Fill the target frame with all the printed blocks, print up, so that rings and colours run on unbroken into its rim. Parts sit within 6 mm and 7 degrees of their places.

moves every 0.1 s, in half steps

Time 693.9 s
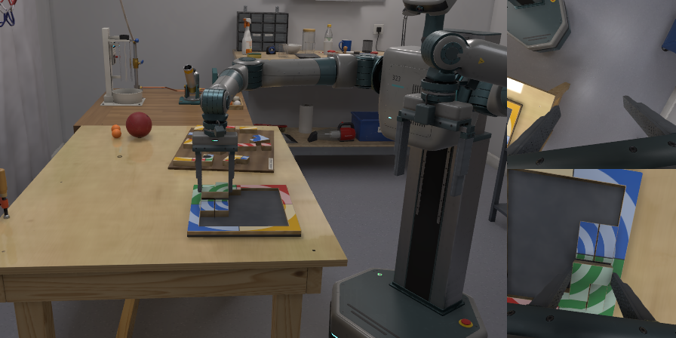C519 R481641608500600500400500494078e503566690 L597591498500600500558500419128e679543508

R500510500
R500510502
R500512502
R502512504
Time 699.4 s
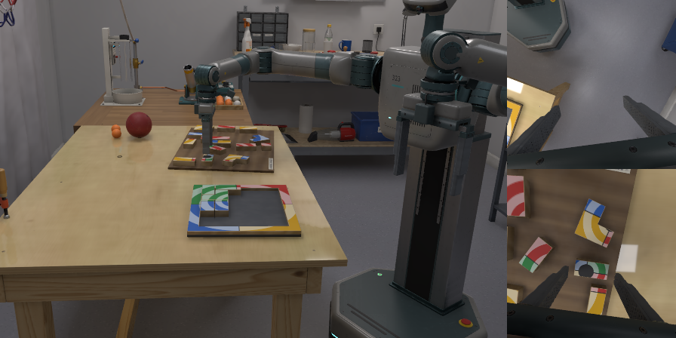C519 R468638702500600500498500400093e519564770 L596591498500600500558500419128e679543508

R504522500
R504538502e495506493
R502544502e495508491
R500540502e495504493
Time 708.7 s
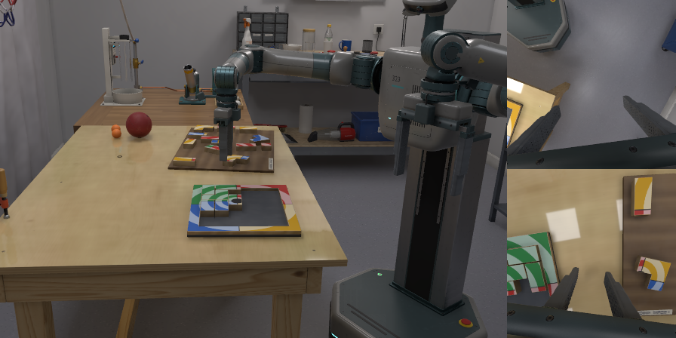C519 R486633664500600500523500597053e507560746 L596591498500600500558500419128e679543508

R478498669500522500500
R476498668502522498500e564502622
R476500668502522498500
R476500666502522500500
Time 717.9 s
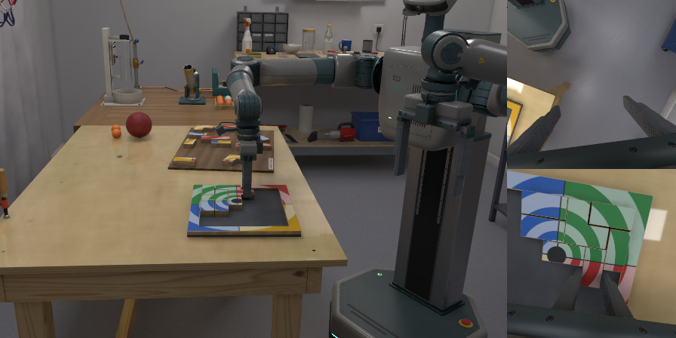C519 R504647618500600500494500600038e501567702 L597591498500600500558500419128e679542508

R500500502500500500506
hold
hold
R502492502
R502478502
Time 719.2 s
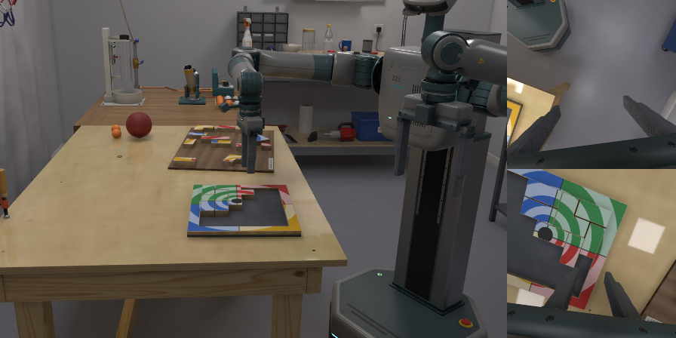C519 R505633637500600500469500595053e502560722 L596591498500600500558500419128e679542508

R514498671500440498500e534500659
R514498671502440498500e545500664
R514500671502440500500
R512500671502440500500
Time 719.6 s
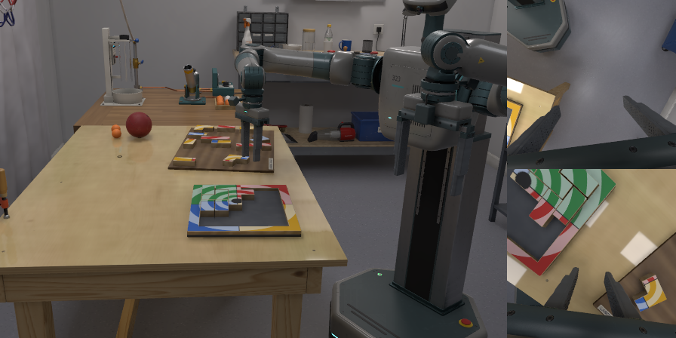C519 R507632662500600499441500581053e509560751 L597591498500600500558500419128e679542508

R512500673502440498500
R512498673502442498500
R514500671502442498500
R514500671502442498500
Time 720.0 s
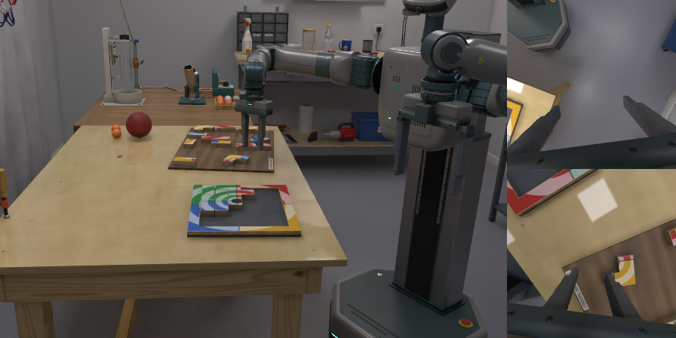C519 R509632691500600500417500556053e525563778 L596591498500600500558500419128e679542508

R514500671500440498500
R514498671500440500500
R514498671500440500500
R514498669502440500500
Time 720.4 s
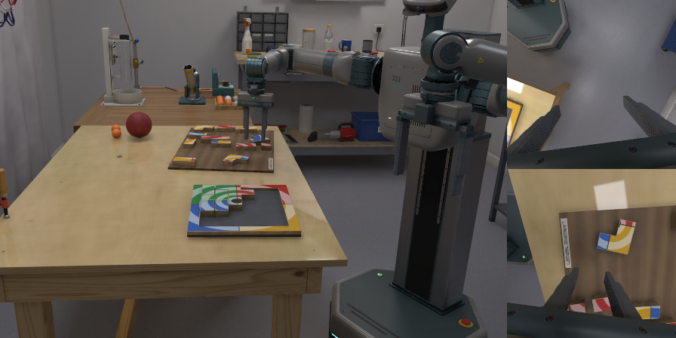C519 R511632723500600499402500520053e549565800 L596591498500600500558500419128e679542508

R514498669502440500500e640518573
R512498667502440500500e632516560
R513498663502440500500e627520549
R514500655502440500500e609512535
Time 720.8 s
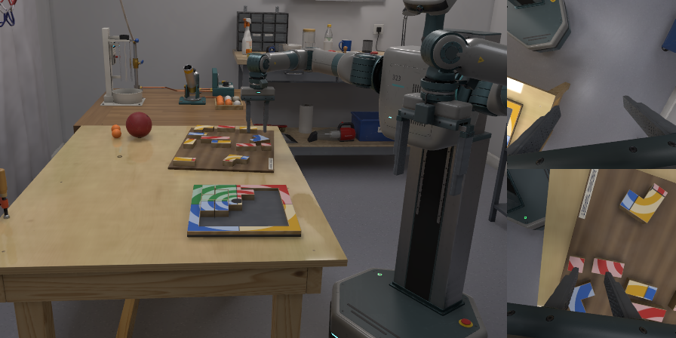C519 R513632748500600499401500489053e573568812 L596591498500600500558500419128e679542508

R512500638502442500500e590510525
R510504618502446500500
R507512593502454500500
R506522569502462500500
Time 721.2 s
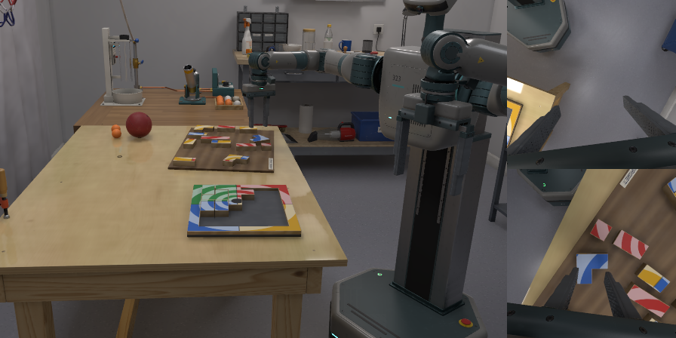C519 R514633771501600499410500457053e588570816 L596591498500600500558500419128e679542508

R505526545502474500500
R503520525502484500500
R503512510
R502504504
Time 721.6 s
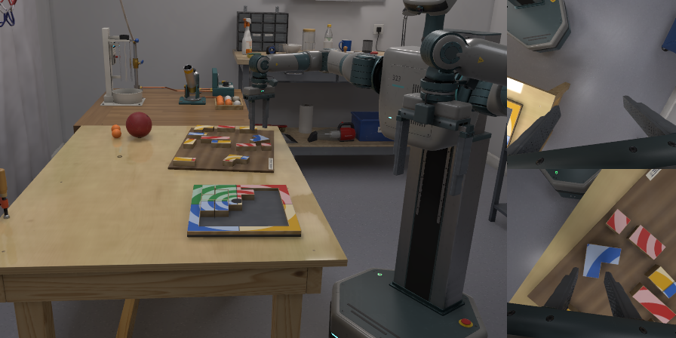C519 R515637779501600500417501444053e590569817 L596591498500600500558500419128e679542508

hold
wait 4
R500498498
hold
hold
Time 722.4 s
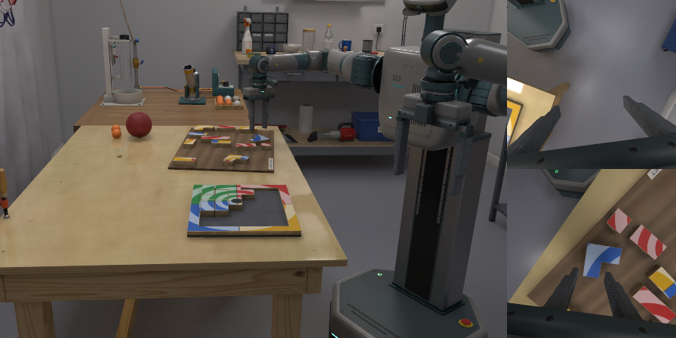C519 R515638779501600500417501444053e590569817 L596591498500600500558500419128e679542508

hold
R504510498
R504522498e502512500
R504536498
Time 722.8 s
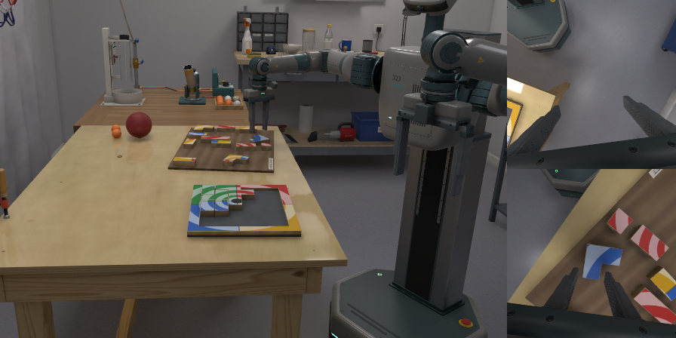C519 R515640779501600500417501444053e590570817 L596591498500600500558500419128e679542508

R502542498
R502540498
R502530500
R502516500
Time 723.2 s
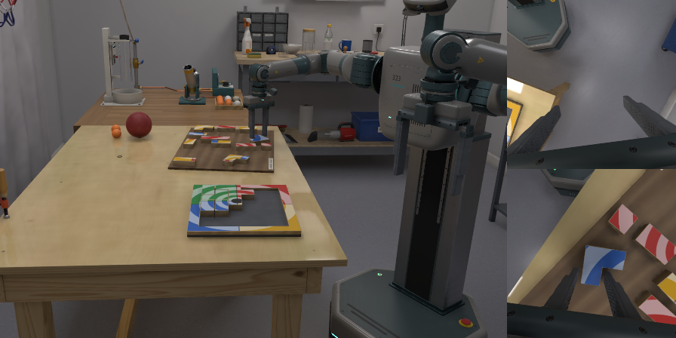C519 R515646779501600500417501444053e590571817 L596591498500600500558500419128e679542508

hold
hold
hold
R502498500500500500473
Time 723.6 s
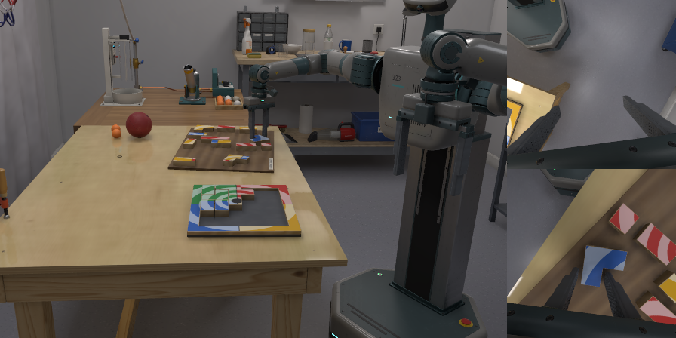C519 R515647779501600500417501444052e590571817 L596591498500600500558500419128e679542508

hold
hold
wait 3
R502486500
R502470500
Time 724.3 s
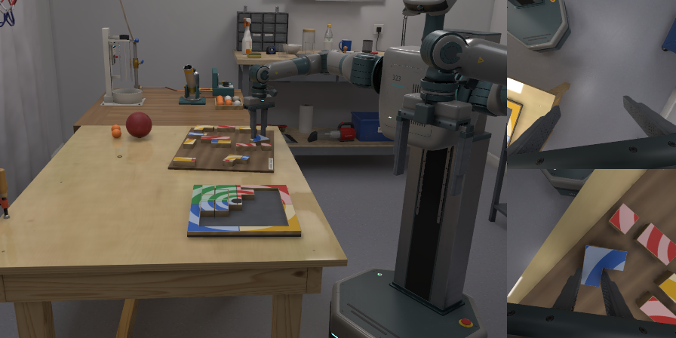C519 R515647779501600500417501444038e590571817 L596591498500600500558500419128e679542508

R502442498e500498500
R503426494500502500500e498498500
R499434478500508502500
R495456455500514500500
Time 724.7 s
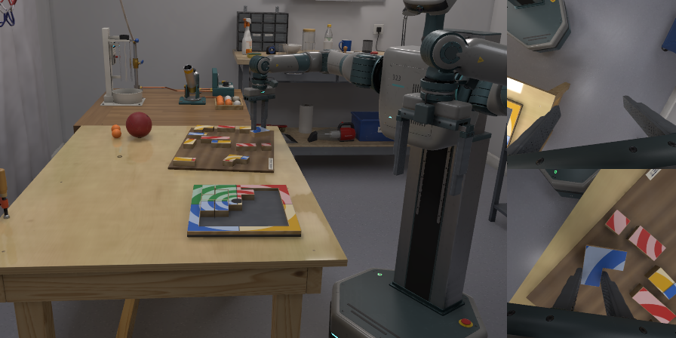C519 R515636778500600500417500445038e590570817 L596591498500600500558500419128e679542508

R490480418500524500500
R485492385500534500500
R483496355500540500500e393496471
R483498341498544500500
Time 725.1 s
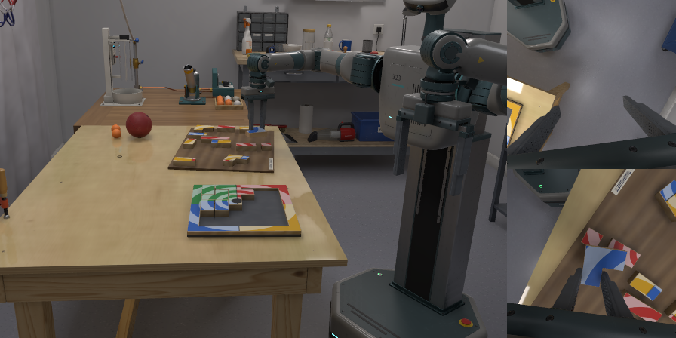C519 R513634764500600501410501457038e578568814 L596591498500600500558500419128e679542508

R482498333498546500500
R480498330498546500500
R482498329498546500500
R482496329498546502500
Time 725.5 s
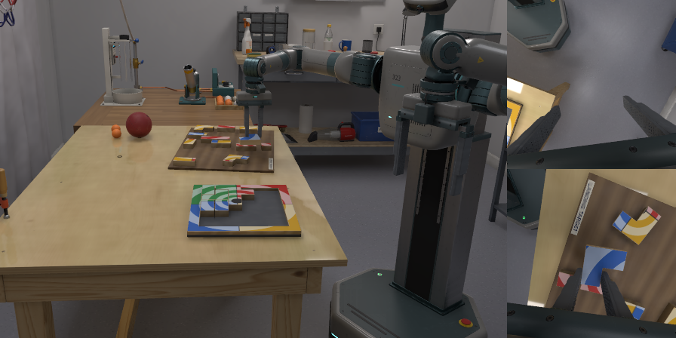C519 R509634732501600501401501486038e554566803 L596591498500600500558500419128e679542508

R482496329498546502500
R480496330498546502500
R480498330498548502500
R480498330498548502500e378484359 Le496502500
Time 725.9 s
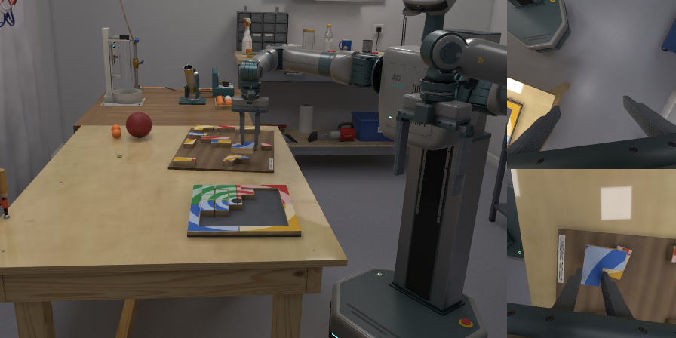C519 R506634707501600501400501510038e530563784 L596591498500600500558500419128e679542508

R482498329498546500500e389480350
R480496330498546502500e402482345
R480496330498546502500e414488339
R480498330498546502500e427492334
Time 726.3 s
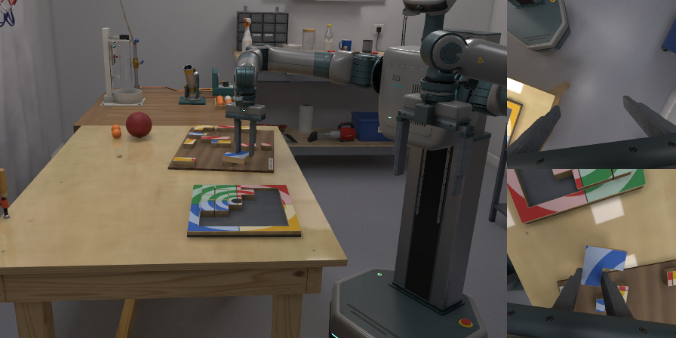C519 R502634678501600501407501537038e512560758 L596591498500600500558500419128e679542508

R480498330500546502500
R480498330500546502500
R480496330498548502500
R480498330498548502500
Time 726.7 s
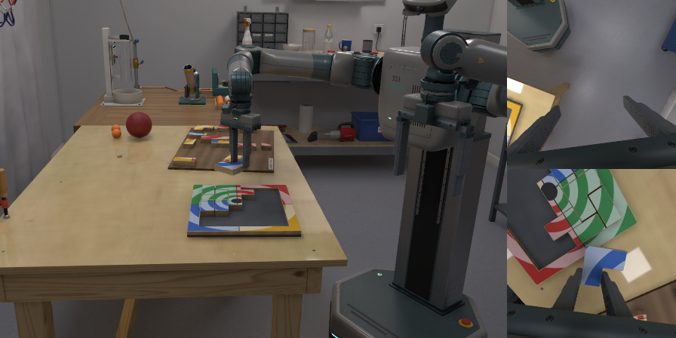C519 R498634645501600501423500563038e503559729 L596591498500600500558500419128e679543508

R480498330498546502500
R480498332498546502500
R480498332498546502500
R478496332498546504500e523504323
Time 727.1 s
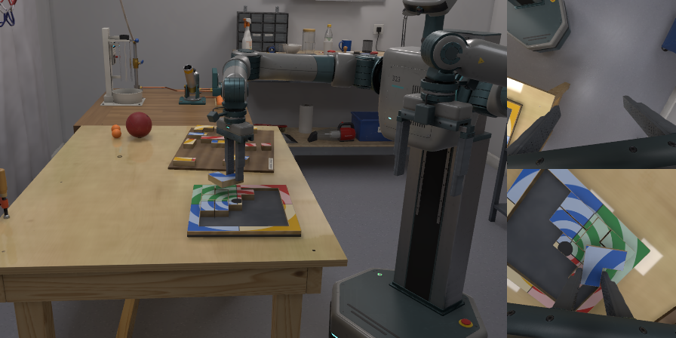C519 R495634619502600501440500580038e502560700 L596591498500600500558500419128e679543508

R477496334498546504500e535502321
R477496338500546504500
R479498351498546504500
R482500365498546504500
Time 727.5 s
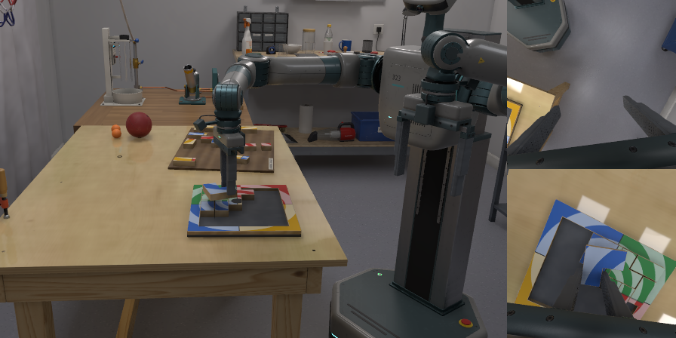C519 R491634587502600501467500594038e509561670 L597591498500600500558500419128e679542508

R483506387498542504500
R484512412498536502500
R489524438500528502500
R491530461500520502500
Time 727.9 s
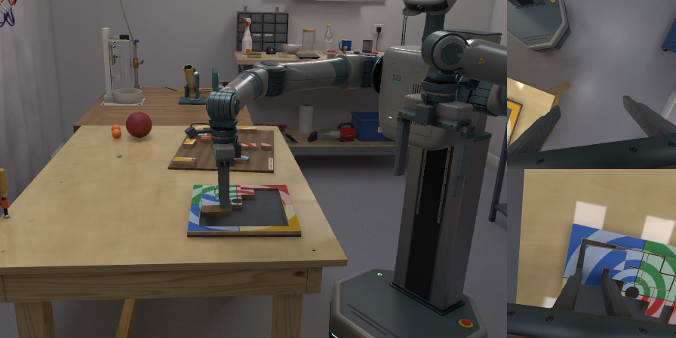C519 R489636570502600500489500599038e521563649 L597591498500600500558500419128e679542508

R494528481
R495520495
R498510502498502502500
hold
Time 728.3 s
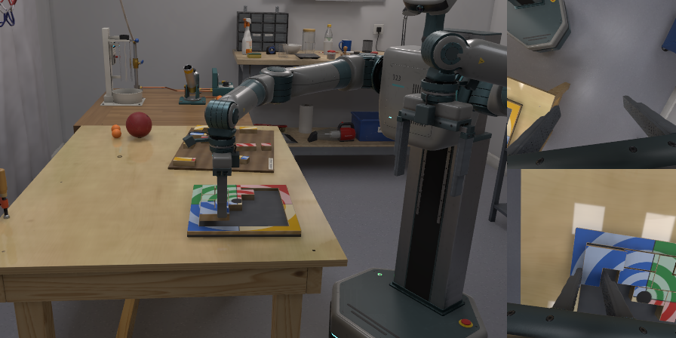C519 R488641566501600500494500600038e525566644 L597591498500600500558500419128e679542508

hold
hold
hold
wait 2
R503496508
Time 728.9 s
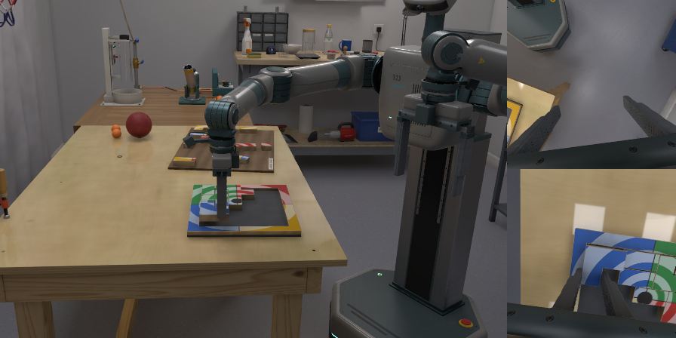C519 R488641567501600500494500600038e524567644 L597591498500600500558500419128e679542508

hold
hold
hold
hold
R502498502
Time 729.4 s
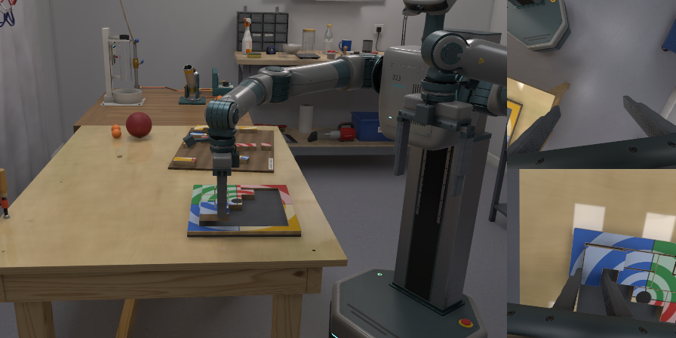C519 R488641567501600500494500600038e524566645 L597591498500600500558500419128e679542508

R502500502
R502502502500498500500
R502506502
R502510502
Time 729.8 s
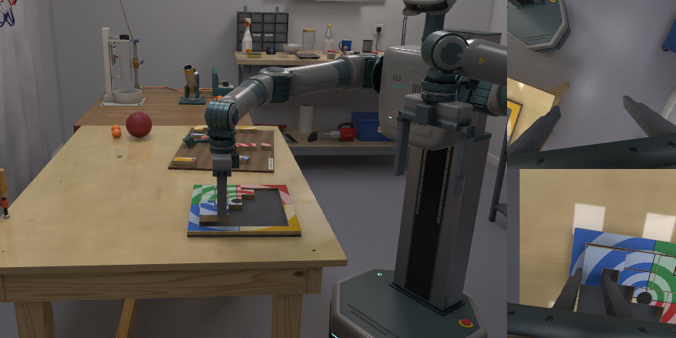C519 R488641567501600500494500600038e524567644 L597591498500600500558500419128e679542508

R502512502
R502512504
R502512504
R502512504
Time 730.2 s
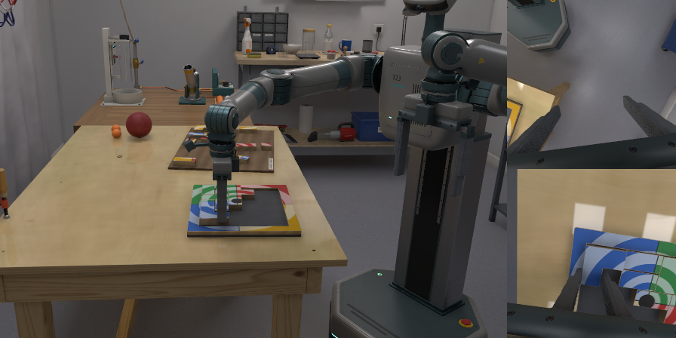C519 R488644567501600500493500600038e525568644 L597591498500600500558500419128e679542508

R502512504
R502510504
R502510504
R502508504
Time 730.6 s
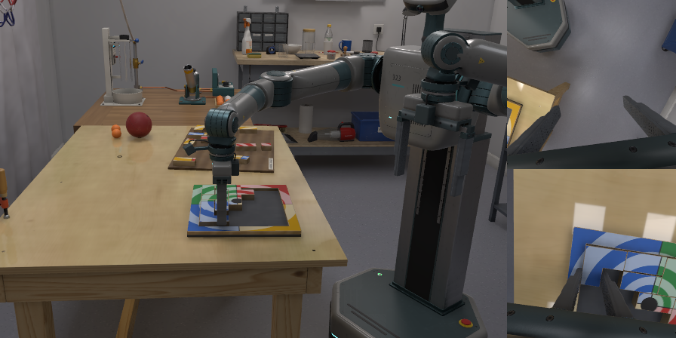C519 R488646567501600500493500600038e525570644 L597591498500600500558500419128e679542508

hold
hold
hold
R504500504500500500500
R504500504500500500510
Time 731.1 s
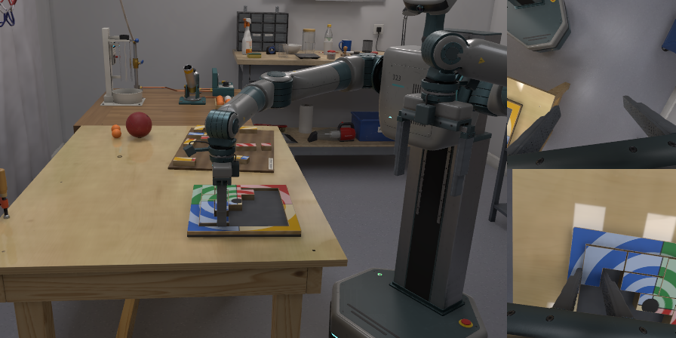C519 R488647567500600500493500600038e525570644 L597591498500600500558500419128e679542508

R502500504500500500506
hold
hold
R504490504
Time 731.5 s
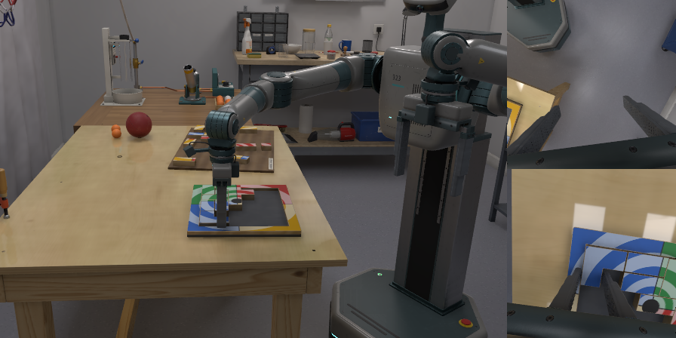C519 R488647567500600500494500600044e525570643 L597591498500600500558500419128e679542508

R504478504
R501456506
R501428510
R499418526
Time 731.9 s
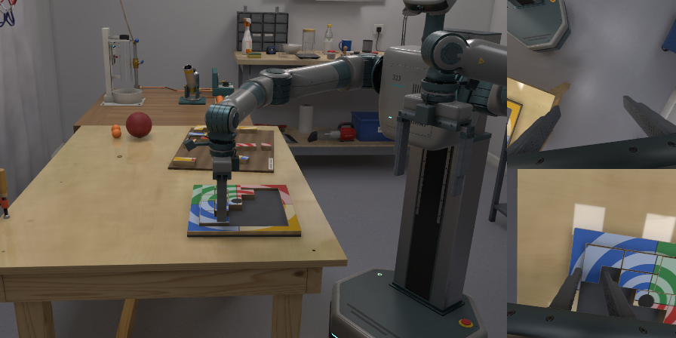C519 R488641567500600500494500600044e524567645 L597591498500600500558500419128e679542508

R498432550
R494458586
R492482620
R489494648500502498500
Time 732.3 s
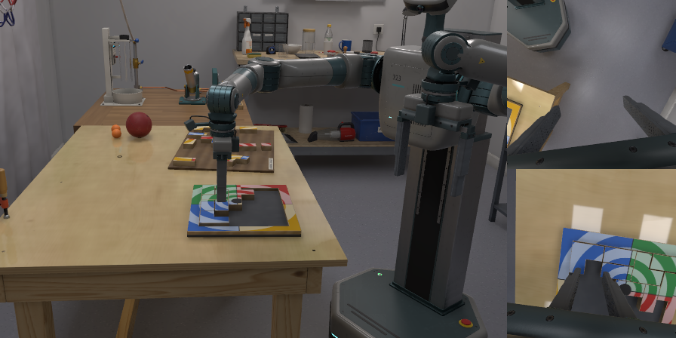C519 R487632578499600500493500600044e514560660 L597591498500600500558500419128e679542508

R489498664
R488498670
R488498672
R487500674
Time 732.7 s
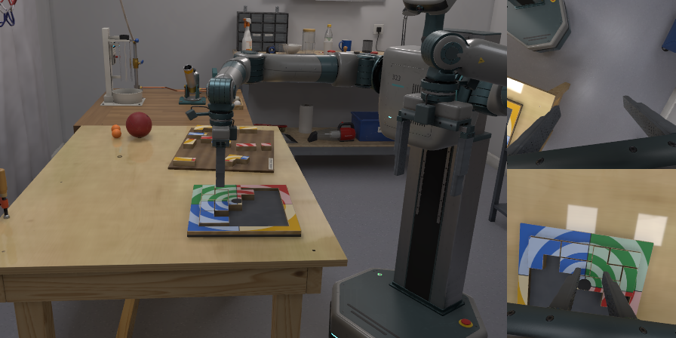C519 R485632606499600499494501600044e503559690 L597591498500600500558500419128e679542508

R487500674e483496659
R487500674502502498500e495496661
R487500674e504500654
R488500672e514502653
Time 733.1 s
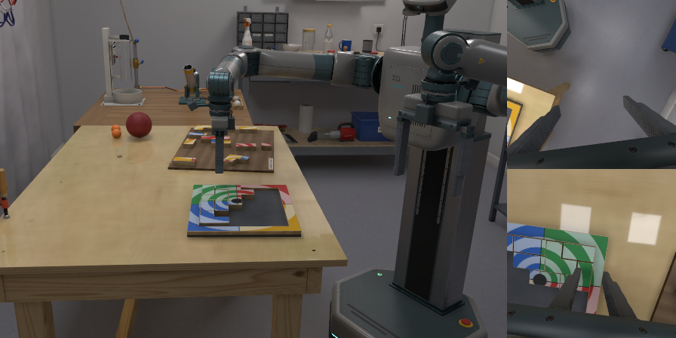C519 R482632635499600500495500600044e501558718 L597591498500600500558500419128e679542508

R486500672
R486500672500502498500
R488500672
R488498672
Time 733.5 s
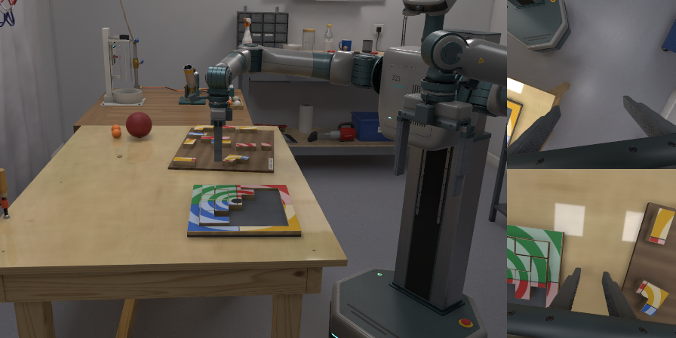C519 R480632660500600499496501600044e507559745 L596591498500600500558500419128e679542508

R488500672
R488500670
R488500670e567504615
R488498668
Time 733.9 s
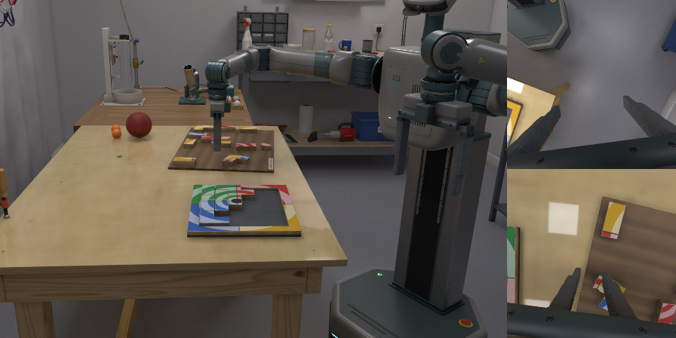C519 R477633692500600499496501600044e517561768 L596591498500600500558500419128e679542508

R488498668502502500500
R488498668
R488498670
R488498670
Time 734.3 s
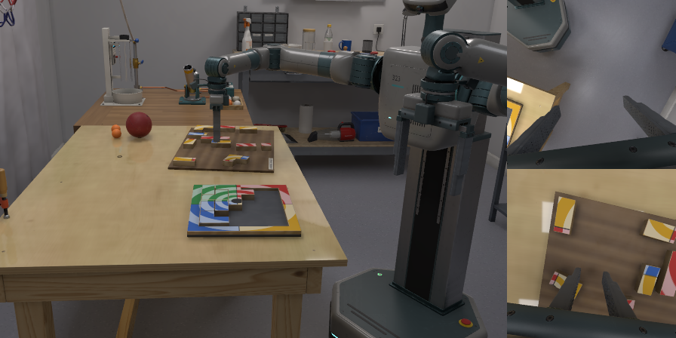C519 R475633721500600500497500600044e531563785 L596591498500600500558500419128e679542508

R488498668500502500500
R489498664
R490498654
R491500640
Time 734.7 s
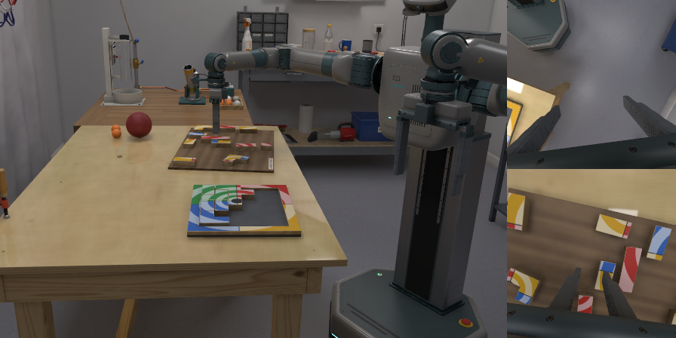C519 R472633749500600499497501600044e543565796 L596591499500600500558500419128e679542508

R492504618
R493508594
R496518570502502500500
R499524546
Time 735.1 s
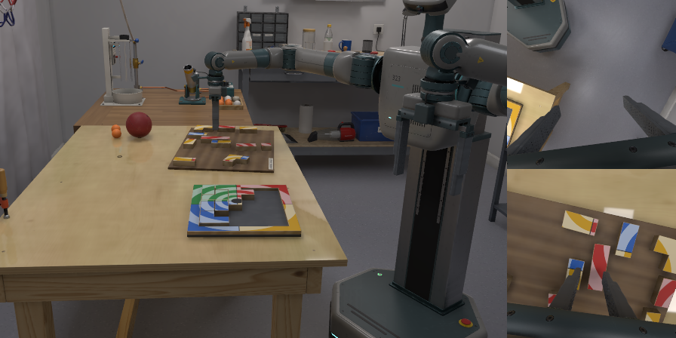C519 R471634766501600499498501600044e549565800 L596591499500600500558500419128e679542508

R501522526
R501512512
hold
R502500502
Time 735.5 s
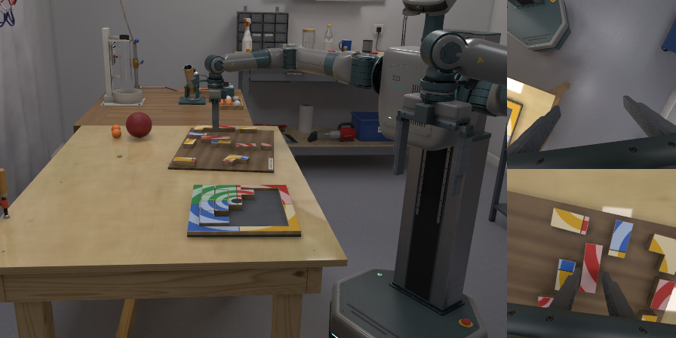C519 R470637770501600500498500600044e550565801 L596591499500600500558500419128e679542508

hold
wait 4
R502496496
R503496494
hold
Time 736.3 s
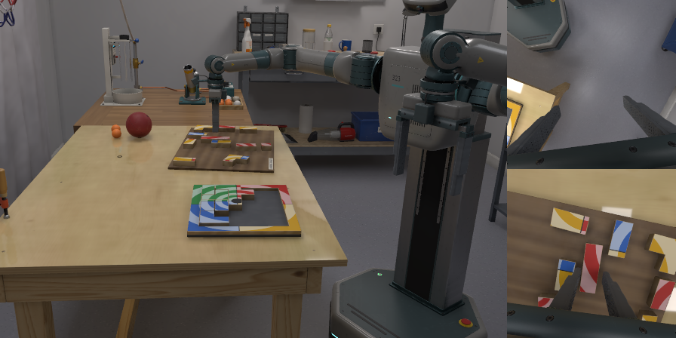C519 R471638770500600500498500600044e550565801 L596591499500600500558500419128e679542508

hold
hold
R500508500
R500522498
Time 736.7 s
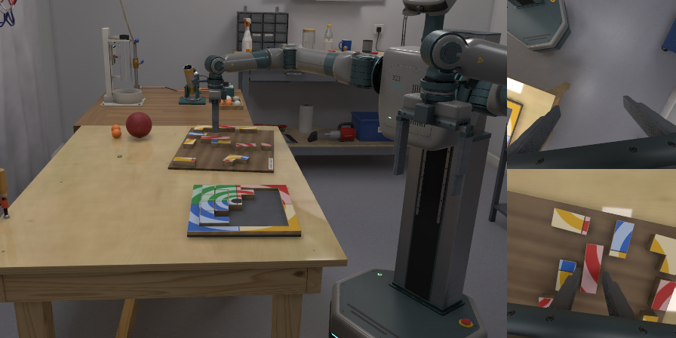C519 R470638769500600500498500600044e549565801 L596591498500600500558500419128e679542508

R500536498
R502544498
R502538500
R502530500
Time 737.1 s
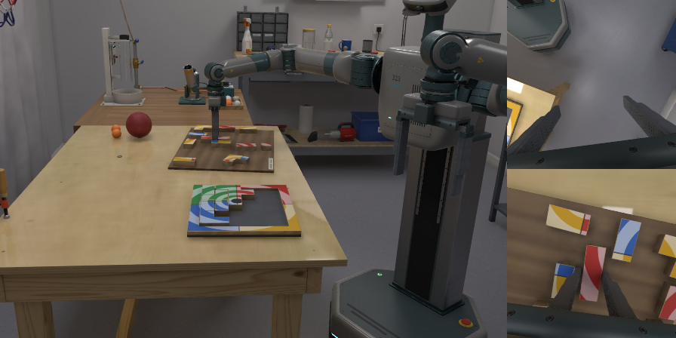C519 R470645769501600500498500600044e548565800 L596591498500600500558500419128e679542508

hold
R502506500500500502482
hold
R502498500
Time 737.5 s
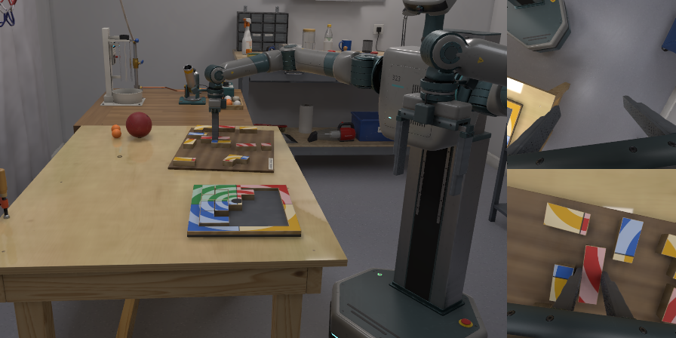C519 R470647769500600500498500600038e548565800 L596591498500600500558500419128e679542508

hold
R502496500
R502484500
R502468500
R502442498500498500500e500504500
R505426495e500504498
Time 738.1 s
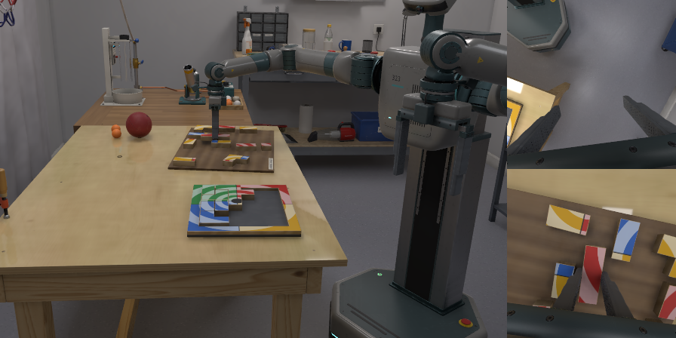C519 R470644769500600500498500600038e549565801 L596591499500600500558500419128e679543508

R509432477500492500500
R517456456500486500500
R532480419500474498500
R541492388500466498500
